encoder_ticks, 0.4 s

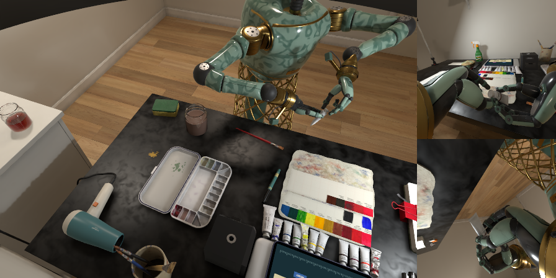R joints 75 73 96 126 -63 -28 -161, 391 -86 850, 77 63 -9, -54 57 -63, 14, tips 13 24 105, 18 51 105, 3 51 106. L joints 102 32 76 126 31 48 -51, 394 -62 873, 7 -68 -73, -97 12 -20, 14, tips 13 -21 105, 13 -58 106, 5 -36 63. Torso joints 540. Camera 816 -648 1475, -59 23 -77, 39 92 -2
2902,2882,3135,3486,1333,1732,217,14,13,24,105,18,51,105,3,51,106,3214,2407,2914,3481,2396,2598,1466,14,13,-21,105,13,-58,106,5,-36,63,540

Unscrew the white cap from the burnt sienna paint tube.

2904,2883,3136,3487,1333,1730,220,0,13,38,101,18,43,103,3,45,104,3194,2404,2932,3476,2397,2608,1451,15,13,-20,105,13,-58,105,5,-37,63,539
